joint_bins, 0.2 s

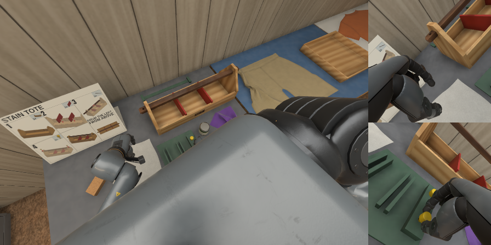R joints -55 16 -25 113 -38 -27 48, 222 -224 65, -2 -1 -100, 99 -13 -2, 4, tips 15 32 123, 25 61 125, 6 44 68, -13 40 60. L joints -5 32 -55 122 -10 -63 42, 381 43 178, 0 -1 -100, -93 37 0, 21, tips 17 -21 124, 26 -72 125, 6 -44 75, -13 -40 67. Torso joints 879. Base. Head -36 64. Camera 101 -36 812, 35 -26 -90, -58 -81 0

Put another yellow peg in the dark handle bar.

123 139 124 148 134 116 127 0 129 128 128 128 128 128 128 128 127 128 128 127 128 128 128 128 128 128 128 53 128 128 128 128 128 128 128 128 128 128 128 128 128 128 128 128 128 128
